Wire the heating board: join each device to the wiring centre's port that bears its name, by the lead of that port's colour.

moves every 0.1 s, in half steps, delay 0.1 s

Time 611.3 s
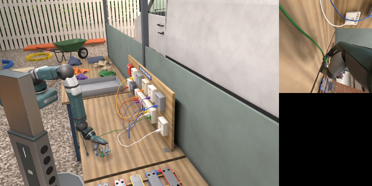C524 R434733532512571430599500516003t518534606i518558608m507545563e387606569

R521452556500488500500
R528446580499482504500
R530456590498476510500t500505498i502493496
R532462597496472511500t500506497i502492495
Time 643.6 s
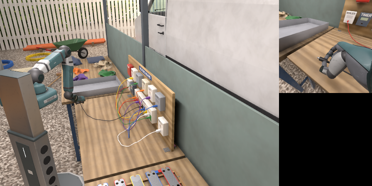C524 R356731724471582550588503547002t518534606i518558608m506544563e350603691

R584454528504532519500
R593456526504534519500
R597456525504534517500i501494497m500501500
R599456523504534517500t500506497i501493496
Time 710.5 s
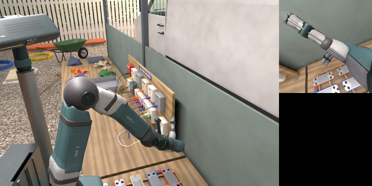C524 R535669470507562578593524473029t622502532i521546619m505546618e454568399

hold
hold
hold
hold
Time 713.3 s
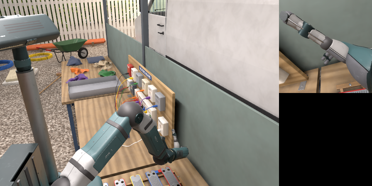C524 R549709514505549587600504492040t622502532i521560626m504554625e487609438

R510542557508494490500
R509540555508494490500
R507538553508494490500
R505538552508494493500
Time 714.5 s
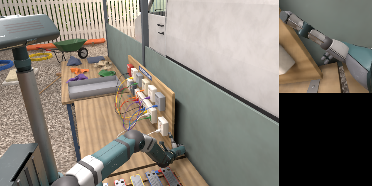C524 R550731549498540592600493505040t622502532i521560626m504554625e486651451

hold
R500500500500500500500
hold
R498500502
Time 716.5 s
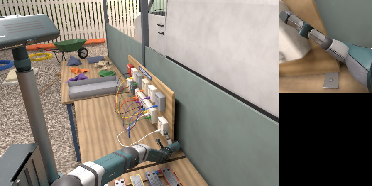C524 R545737565493540591599493511040t622502532i521560626m504554625e480671452

R506504483
R506504483m499501501
hold
Rm499500500
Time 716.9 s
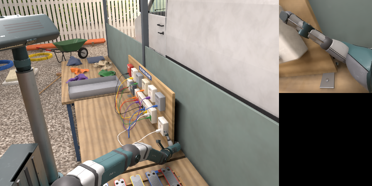C524 R546737562494540592599492510041t622502532i521560626m504555626e482667452

R501504496m499499499
Rm500498498
Rm500498498
R501504496500500502500m501498499
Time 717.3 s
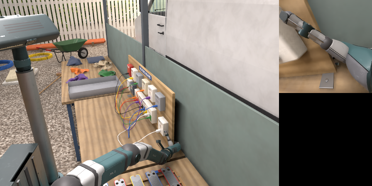C524 R546737562494540592599492510040t622502532i521560626m504554625e482667452

R500504498m501500500
Rm501501502
Rm501503503
Rm500505504
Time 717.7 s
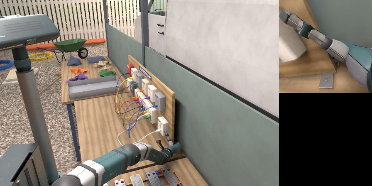C524 R546737562494540592599493510040t622502532i521560626m505553625e482667452

Rm499505503
R500502498500500500500m497504501
R502502492498500500500m497501498
R505502487496500499500m497497496
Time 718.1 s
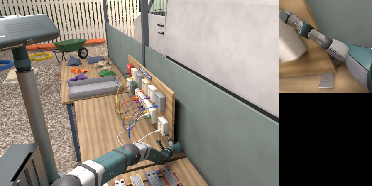C524 R546737562494540592599493510042t622502532i521560626m504558628e482667452

R506502481494500499500m499495495
R507502479494502499500
R507502477494502501500
R505502475492502500500
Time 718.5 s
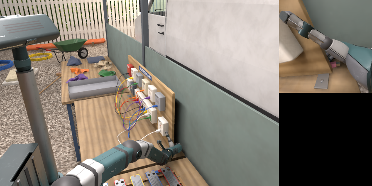C524 R548737557495544590599492509040t622502532i521560626m502554623e484661452

R506502473492502500500
R508502473492502500500m500499499
R505500477492502500500
R503500478493502503500
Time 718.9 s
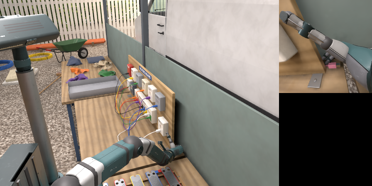C524 R549737553496548588599492509039t622502532i521560626m502552622e485656452

R502500480493502503500
R501498484
R500494492
R500486498498500500500
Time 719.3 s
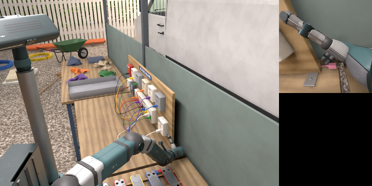C524 R549737549496551586599494508039t622502532i521560626m502552621e486650451

R499474496496500499500
R498466491494500499500
R499474494
R500490498
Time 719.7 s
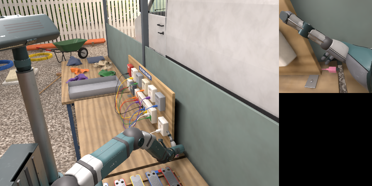C524 R549732548496553584599493509040t622502532i521560626m502553621e486645451

hold
R498500500500500500500
hold
R500498498498500500500
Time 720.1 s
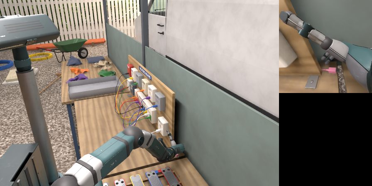C524 R549731548496554584599493509040t622502532i521560626m502553621e486643451

R503490488488498499500
R503480476478496499500
R502472470472494498500
R498476469470492498500
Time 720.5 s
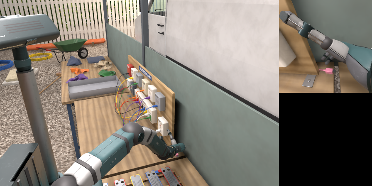C524 R549729544494562578599494512040t622502532i521560626m502553621e487638450

R494478470469490500500
R492480472469488500500
R489482473469488500500
R485486472471486502500
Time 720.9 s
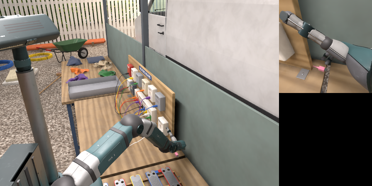C524 R548725537490578562598496521040t622502532i521560626m502553621e486627447

R476490468479490502500
R467492462
R473494472498498500500
R488496487
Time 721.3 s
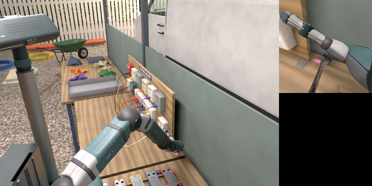C524 R543723530486584552596500526040t622502532i521560626m502553621e485618445

hold
hold
Rt500498503i500501500
Rt492490528i499512502m502495494
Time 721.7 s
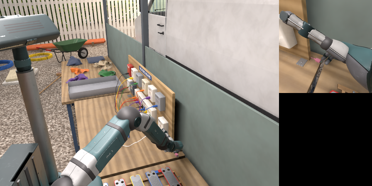C524 R542723529486585552596500527039t622503533i521560626m502553621e484616445

Rt471481556i497528502m504488479
Rt443477570i496539499m504489463
Rt416490563i495535496m502496462
Rt419503539m500501476
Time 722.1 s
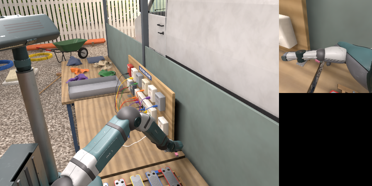C524 R542723529486585552596500527073t572480606i518597626m507540586e484616445

hold
Ri499502499m500501496
Rt490502501m500501497
hold
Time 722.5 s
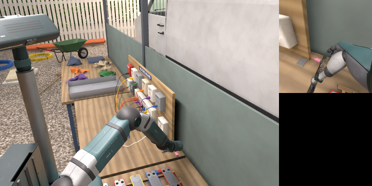C524 R542723529486585552596500527071t518488623i516605624m506543576e484616445

R502502502t498516502i500492502
R505504505t499517502i500482502
R507508508t500515501
R509508508t500510500i500488500
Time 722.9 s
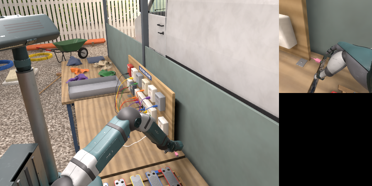C524 R543724530486585552596500527052t515501625i515593626m506543575e484617445

R510508508t500510500i500490500
R511508506t500513500i500489500
R509508508t500511500i500489500
R507510508t500509500i500488500
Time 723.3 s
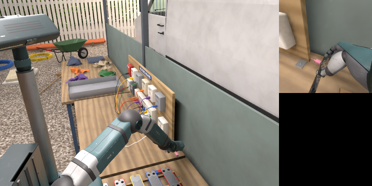C524 R545725532486585551596500526033t515514625i515580626m506543575e485620446

R509510508500500500500t500509500i500489500
R509508508t500509500i500494500
R507508508t500503500i500496500
R504508509t500501499i500497499
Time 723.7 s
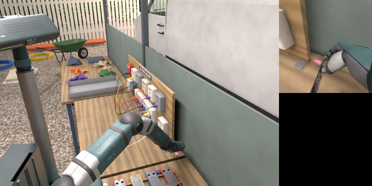C524 R546727533486585551596500526017t515524625i516569626m506543574e486624447

R506508509t500506498i500492498m500500499
R507510508t500502500i500499500m500501500
R507508508
R504508509
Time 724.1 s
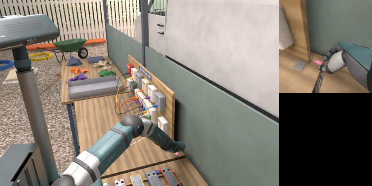C524 R548730536486585551596500527013t515527624i516566625m506544574e487628448

R504508509
R505508507
R507506508m500499500
R505508507498498500500
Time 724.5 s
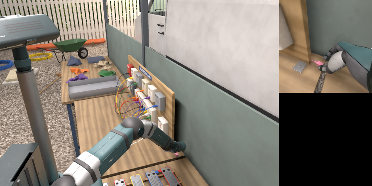C524 R549731537486585551596500527015t515526625i516567626m506544574e487631448

R504508509
R504508509500500500500
R505506507
hold
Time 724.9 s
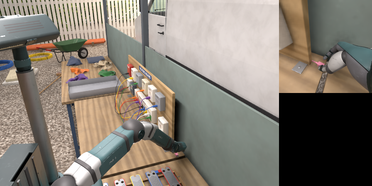C524 R550733539486585551596500527014t515526625i516567626m506543574e487634449

hold
hold
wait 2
R501512506
R501522513
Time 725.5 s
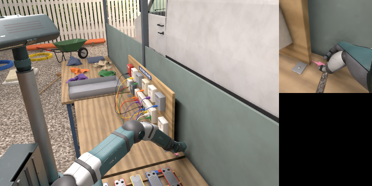C524 R550733539486585551596500527014t515526625i516567626m506543574e487634449

R502528511500500500500
R503526507
R500524502
R500520502
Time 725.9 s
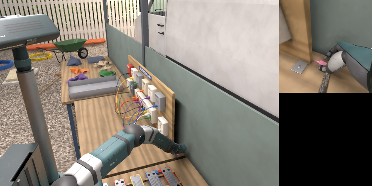C524 R550739542485585551596500528014t515526625i516567626m506543574e488642450

R500512500
R500506498500500500500
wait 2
R500502500t499506500i500494500
R500500500
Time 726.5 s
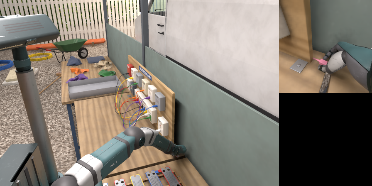C524 R550740542485585551596500527014t516526625i516567626m506543574e488643450

Rt499506500i500494500
Rt499506500i500494500
Rt499506500i500494500
Rt499502499i500497499
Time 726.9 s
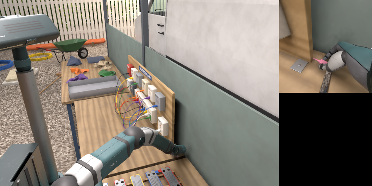C524 R550740542485585551596500528005t516532625i516560626m506543574e487643450

Rt499508497i501492497m500500499
Rt500515494i502486494m500500497
Rt500515495i502487495
Rt500509497i501492497m500500497
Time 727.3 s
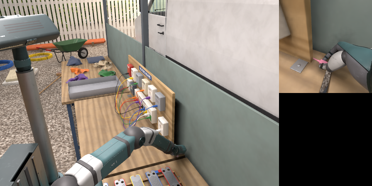C524 R550740542485585551596500528003t516532625i516559625m506543574e488643450

R500492500m500500497
R500482498m500500497
R498468491m500500497
R494458482
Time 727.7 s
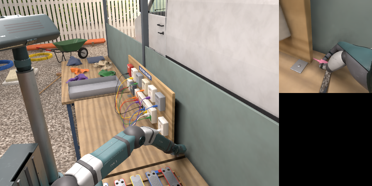C524 R550739542485585551596500528003t516533624i516559625m506544570e487641450

R492454478m500500497
R492460478500500500500
R495476487
Rm500500497
